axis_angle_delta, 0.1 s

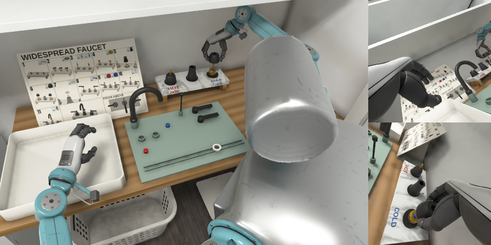R 540 -536 151, 0 0 -100, 91 41 0, 42, tips 14 17 124, 21 74 125, 4 74 126. L 588 109 148, 35 -78 -52, -37 39 -84, 40, tips 15 -19 124, 21 -75 125, 4 -74 125. Base. Camera 81 375 709, 40 -60 -69, -82 -57 2

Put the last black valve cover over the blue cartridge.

right position: 0.1 0.1 -1.0; rotation: -0.81 -0.58 0.00 0.7; gripper: 2.8; thumb: 0.1 1.6 -0.3; index: -0.1 -1.1 -0.2; middle: 0.0 -0.6 -0.1
left position: 0.0 0.0 0.0; gripper: 4.0; thumb: 0.0 0.1 0.0; index: 0.0 0.0 0.0; middle: 0.0 0.0 0.0
base: 0.0 0.0 0.0
